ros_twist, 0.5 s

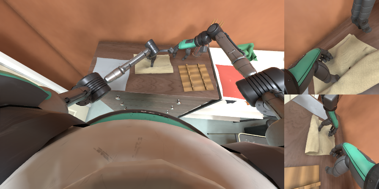R 587 -166 216, 0 0 -100, 30 95 0, 44, tips 15 17 124, 21 76 125, 4 76 125, -12 77 121, -28 79 109. L 562 14 170, -6 -1 -100, -99 -11 6, 61, tips 15 -8 125, 21 -83 125, 4 -84 126, -13 -84 121, -28 -86 109. Base. Head 9 66. Camera 71 9 720, 38 6 -92, 15 -99 0

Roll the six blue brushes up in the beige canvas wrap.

right_twist: {linear: {x: 0.000, y: 0.000, z: 0.000}, angular: {x: 0.00, y: 0.00, z: 0.00}}
right_gripper: {position: 0.045}
right_thumb: {thumb_x: 0.000, thumb_y: 0.000, thumb_z: 0.000}
right_index: {index_x: 0.000, index_y: 0.000, index_z: 0.000}
right_middle: {middle_x: 0.000, middle_y: 0.000, middle_z: 0.000}
right_ring: {ring_x: 0.000, ring_y: 0.000, ring_z: 0.000}
right_little: {little_x: 0.000, little_y: 0.000, little_z: 0.000}
left_twist: {linear: {x: -0.002, y: 0.000, z: 0.001}, angular: {x: 0.00, y: 0.00, z: 0.00}}
left_gripper: {position: 0.058}
left_thumb: {thumb_x: 0.000, thumb_y: 0.000, thumb_z: 0.000}
left_index: {index_x: 0.000, index_y: 0.000, index_z: 0.000}
left_middle: {middle_x: 0.002, middle_y: 0.001, middle_z: 0.000}
left_ring: {ring_x: 0.000, ring_y: 0.000, ring_z: 0.000}
left_little: {little_x: 0.000, little_y: 0.000, little_z: 0.000}
cmd_vel: {linear: {x: 0.000, y: 0.000}, angular: {z: 0.000}}
head: {pan: 0.00, tilt: 0.00}
